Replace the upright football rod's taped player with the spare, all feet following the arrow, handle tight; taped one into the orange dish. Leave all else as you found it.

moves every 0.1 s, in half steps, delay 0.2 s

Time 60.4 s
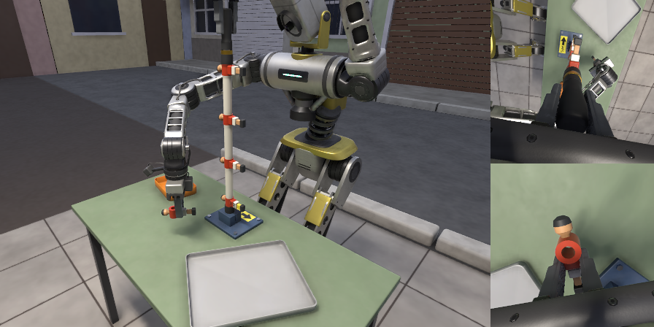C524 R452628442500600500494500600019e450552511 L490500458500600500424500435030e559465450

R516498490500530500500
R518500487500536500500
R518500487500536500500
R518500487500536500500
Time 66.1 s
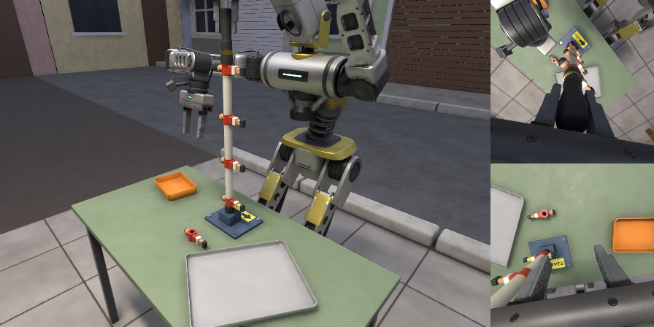C524 R461573471486598483425501566059e438524545 L489500458499600500600501491031e556469441

R500454510491464504500 L501500498500390498500e509486529
R500454510489464505500 L501500498500390498500
R500454508488464503500 L501500498501390498500
R502456508488464503500 L501500498501390498500e499498504
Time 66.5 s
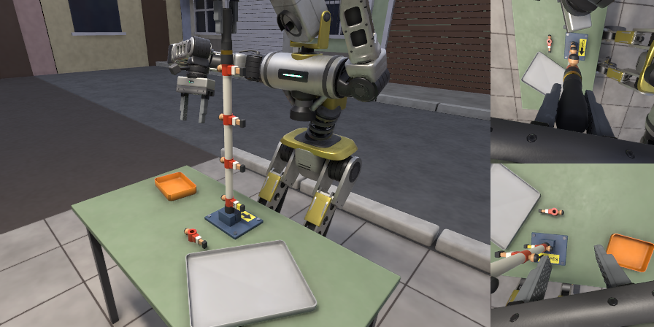C524 R461562474488596473410501544059e439521554 L489500458499600500574501568031e558466446

R502456508488466503500 L501500498502392500500
R502454510488466503500 L501500498502392500500e500502500
R502454510488464501500 L501500498502390500500e499504496
R504454507487464499500 L501500498502390500500e500502498
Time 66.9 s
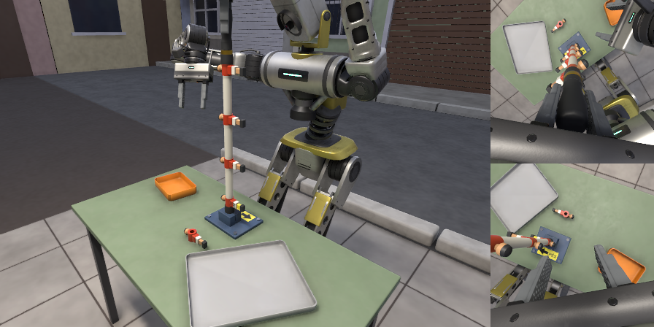C524 R461552476495592462402502518059e440521562 L489500458500600499500501600031e559464450

R504454507487466499500 L501500498502390500500e501500498
R504454507487466497500 L501500498502390500500e501500496
R504456507486466495500 L501500498500392502500e501500496
R504456509486466495500 L501500498500392502500e501500498
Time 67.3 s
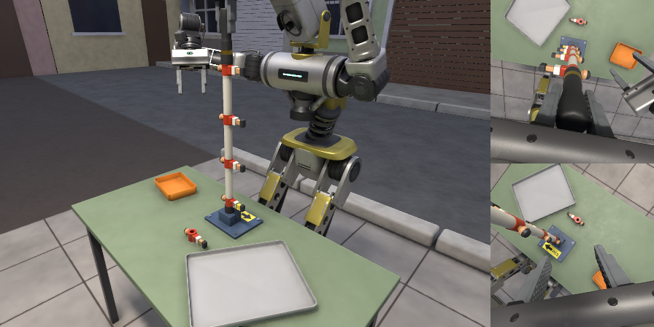C524 R462542478506588453400502491059e442521568 L490500458500600499426501567031e558465450

R506454509486466495500 L500500498500390502500e502500500
R506454509486466495500 L500500498500390502500e501500498
R504456509486466493500 L500500498500390502500e503500495
R505456511486466493500 L500500498500390502500
